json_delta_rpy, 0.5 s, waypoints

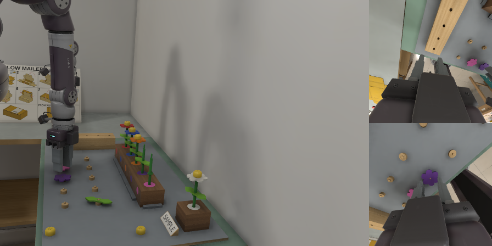R 301 35 64, 0 0 -100, -63 -78 0, 36. L 322 375 181, -1 0 -100, 18 -98 0, 33. Base. Camera 268 -1025 491, 36 90 -25, 93 -35 10

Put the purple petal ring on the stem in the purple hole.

{"right": {"position": {"x": 0.2, "y": 0.0, "z": -20.5}, "rotation": {"roll": 0.0, "pitch": 0.1, "yaw": 0.0}, "grip": 0.76}, "left": {"position": {"x": -0.3, "y": 0.0, "z": 0.1}}, "base": {"forward": 0.1, "left": -0.1, "turn_left": 0.0}}
